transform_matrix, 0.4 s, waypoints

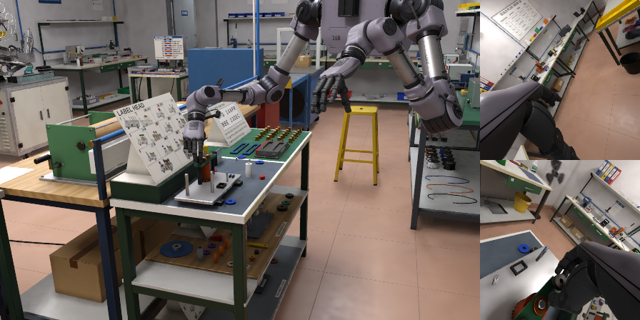R 495 -354 936, 2 2 -100, 65 76 3, 33, tips 15 23 124, 23 71 125, 5 71 125, -11 40 66, -27 38 59. L 438 230 1196, 13 16 -98, -99 11 -12, 96, tips 15 12 123, 26 -105 124, 5 -106 125, -16 -106 122, -40 -102 103. Base. Camera 1345 1000 1424, -58 -76 -30, -79 62 -2
right matrix: -0.761 0.648 0.025 0.495 0.649 0.761 0.015 -0.354 -0.009 0.027 -1.000 0.936; gripper: 0.033; thumb: 0.015 0.023 0.124; index: 0.023 0.071 0.125; middle: 0.005 0.071 0.125; ring: -0.011 0.040 0.066; little: -0.027 0.038 0.059
left matrix: -0.086 -0.987 0.134 0.438 -0.981 0.107 0.161 0.230 -0.174 -0.118 -0.978 1.196; gripper: 0.096; thumb: 0.015 0.012 0.123; index: 0.026 -0.105 0.124; middle: 0.005 -0.106 0.125; ring: -0.016 -0.106 0.122; little: -0.040 -0.102 0.103
base: 0.000 0.000 0.000

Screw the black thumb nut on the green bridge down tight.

right matrix: -0.971 -0.240 -0.005 0.496 -0.240 0.970 0.037 -0.355 -0.004 0.037 -0.999 0.938; gripper: 0.026; thumb: 0.015 0.027 0.124; index: 0.023 0.067 0.125; middle: 0.005 0.066 0.125
left matrix: -0.086 -0.987 0.134 0.438 -0.981 0.107 0.161 0.231 -0.174 -0.117 -0.978 1.196
